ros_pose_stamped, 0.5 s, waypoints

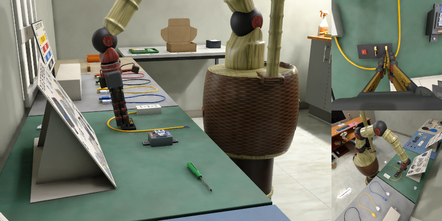R 516 285 35, -16 -3 -99, -21 98 0, 0. Base. Camera 377 1470 419, -1 -96 -29, -100 1 -1
pose: {position: {x: 0.5163, y: 0.2852, z: 0.0351}, orientation: {x: 0.107, y: -0.991, z: 0.008, w: 0.083}}
gripper: {position: 0.0000}
base: {forward: 0.0000, left: 0.0000, turn_left: 0.000}

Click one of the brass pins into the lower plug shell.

pose: {position: {x: 0.4893, y: 0.3055, z: 0.0776}, orientation: {x: -0.083, y: -0.995, z: 0.030, w: 0.056}}
base: {forward: 0.0000, left: -0.0001, turn_left: 0.000}
